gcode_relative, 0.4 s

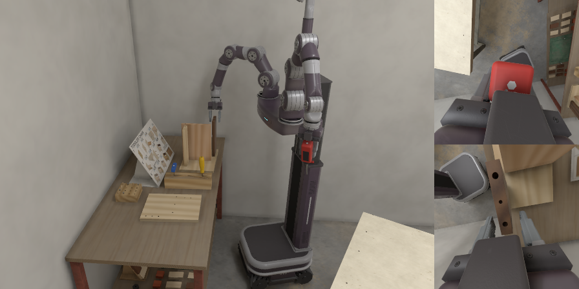R 348 -402 1009, 8 25 -96, 96 -29 0, 50. L 88 469 1195, 0 1 -100, 77 -64 0, 46. Base. Camera 719 1699 1908, -16 -88 -45, -98 18 0

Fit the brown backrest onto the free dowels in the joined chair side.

T1 G91 G1 X-4.3 Y-13.6 Z67.0
T2 G91 G1 X0.0 Y0.0 Z0.0 A0.0 B0.0 C0.0 S35.8
